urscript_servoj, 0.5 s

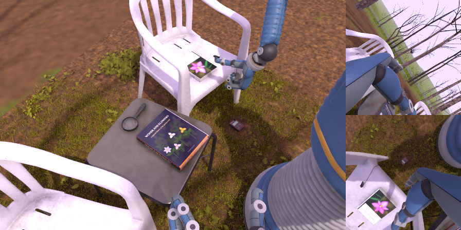R joints 17 89 92 123 2 56 129, 249 -697 534, 60 -66 -44, -36 27 -89, 103, tips 26 -13 197, 27 161 199, 10 70 120, -18 65 107. L joints 94 46 40 106 82 -50 -93, 614 67 907, -13 -99 6, -99 12 -3, 154, tips 26 17 196, 37 -167 199, 7 -168 200, -22 -169 194. Torso joints 172. Camera 761 246 1483, -15 -61 -78, -97 24 0
servoj([0.2953, 1.5542, 1.6026, 2.1550, 0.0398, 0.9819, 2.2555]) # right
rq_move(85) # right
set_thumb([0.026, -0.013, 0.197]) # right
set_index([0.027, 0.161, 0.199]) # right
set_middle([0.010, 0.070, 0.120]) # right
set_ring([-0.018, 0.065, 0.107]) # right
servoj([1.6439, 0.8029, 0.6958, 1.8427, 1.4318, -0.8765, -1.6149]) # left
rq_move(0) # left
set_thumb([0.026, 0.017, 0.196]) # left
set_index([0.037, -0.167, 0.199]) # left
set_middle([0.007, -0.168, 0.200]) # left
set_ring([-0.022, -0.169, 0.194]) # left
set_torso([0.172])

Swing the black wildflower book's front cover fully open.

servoj([0.4195, 1.4705, 1.6477, 2.2438, 0.2602, 1.1328, 2.0382]) # right
rq_move(121) # right
set_thumb([0.026, -0.002, 0.198]) # right
set_index([0.027, 0.138, 0.200]) # right
set_middle([0.011, 0.069, 0.120]) # right
set_ring([-0.018, 0.065, 0.106]) # right
